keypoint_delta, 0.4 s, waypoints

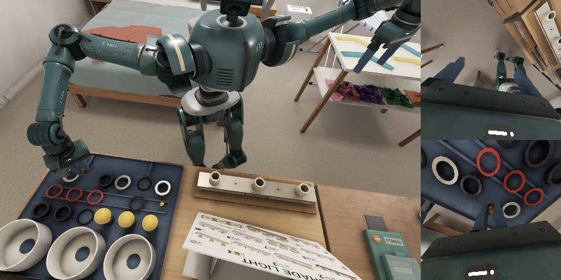R -404 655 321, 1 100 0, -78 1 -62, 15. L 531 335 562, 0 100 0, -89 0 -46, 110. Base. Camera 736, 5 81 58, 100 -7 0

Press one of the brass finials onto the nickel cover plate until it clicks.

R573456493495500496507500505 L500500500
